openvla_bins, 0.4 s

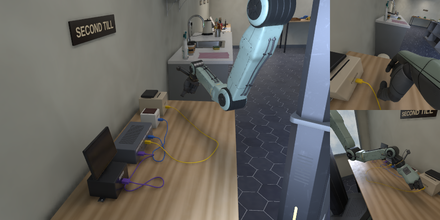R 116 -91 1624, -37 80 47, 37 -33 87, 20, tips 22 29 129, 23 84 130, 8 52 89, -13 48 80. Base. Camera 668, -5 -92 -38

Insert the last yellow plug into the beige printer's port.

132 126 126 128 128 128 84 125 117 139 126 138 138 128 128 128 128 128 128 128 128 128
